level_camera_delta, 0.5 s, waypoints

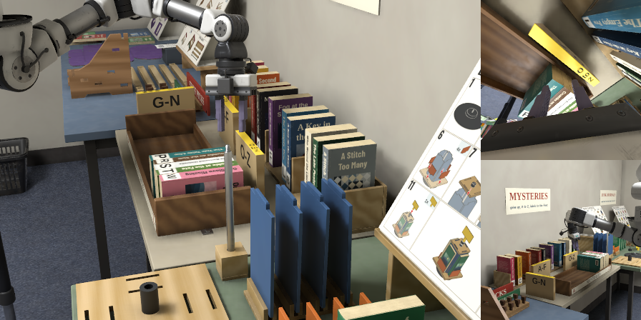R -32 473 1406, -2 98 -22, 93 -6 -35, 42. Base. Camera 630, -1 37 93, 100 2 0

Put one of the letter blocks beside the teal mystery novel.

R536489509522437505500 B500500500
